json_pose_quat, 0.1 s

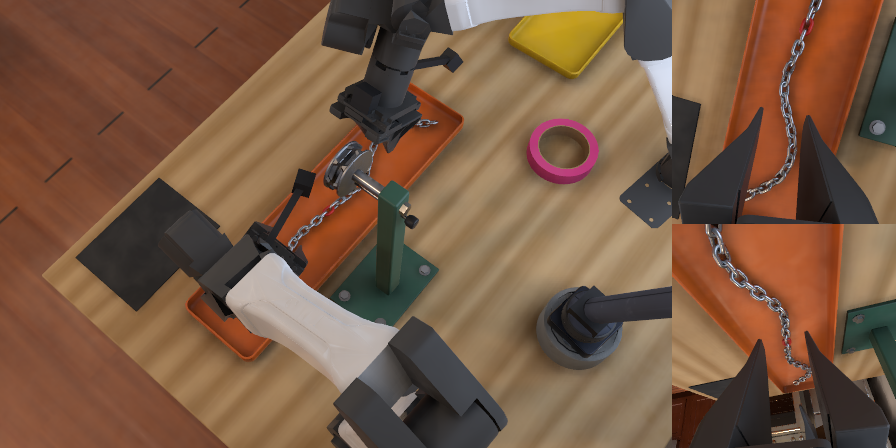R 364 20 79, -10 44 -89, -99 -14 4, 33. L 326 223 87, 33 -36 -87, -94 -22 -27, 33. Camera -27 395 940, 35 -25 -90, -65 -76 -4
{"right": {"position": [0.364, 0.020, 0.079], "rotation": [0.138, -0.731, 0.642, 0.188], "gripper": 0.033}, "left": {"position": [0.326, 0.223, 0.087], "rotation": [0.030, 0.740, -0.623, 0.252], "gripper": 0.033}}

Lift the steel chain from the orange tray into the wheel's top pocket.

{"right": {"position": [0.369, 0.024, 0.072], "rotation": [0.116, -0.777, 0.597, 0.164]}, "left": {"position": [0.331, 0.219, 0.080], "rotation": [0.037, 0.745, -0.627, 0.224]}}
